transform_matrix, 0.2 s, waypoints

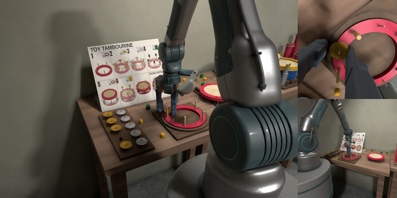R 466 -13 29, -3 -4 -100, -63 -77 5, 41. Camera -230 273 491, 85 -23 -48, -27 -96 -1
matrix: 0.774 -0.633 -0.032 0.466 -0.634 -0.772 -0.044 -0.013 0.003 0.054 -0.999 0.029; gripper: 0.041

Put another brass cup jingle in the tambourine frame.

matrix: 0.774 -0.633 -0.031 0.465 -0.633 -0.773 -0.044 -0.014 0.004 0.054 -0.999 0.037
